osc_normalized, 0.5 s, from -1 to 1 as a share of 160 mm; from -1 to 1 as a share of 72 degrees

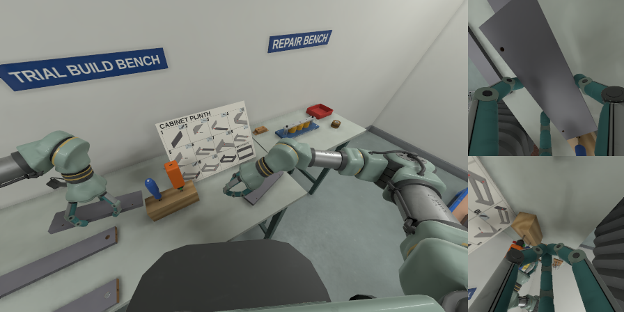R 411 -5 140, 0 71 -71, -100 4 4, 0, tips 0 -6 147, 7 5 147, -6 5 147. L 366 415 127, -21 10 -97, 89 42 -15, 82, tips 0 57 146, 39 -24 147, -38 -24 146. Base. Camera 107 -4 621, 70 -5 -71, -7 -100 0

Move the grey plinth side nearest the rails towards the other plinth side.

[0.001, -0.002, -0.001, 0.000, 0.000, 0.000, 1.00, 0.000, 0.000, 0.000, 0.000, 0.000, 0.000, 0.000, 0.000, 0.000, -0.447, -0.726, -0.045, 0.018, 0.010, -0.001, 0.06, 0.000, 0.000, 0.000, 0.000, 0.000, 0.000, 0.000, 0.000, 0.000, 0.000, 0.000, 0.000]
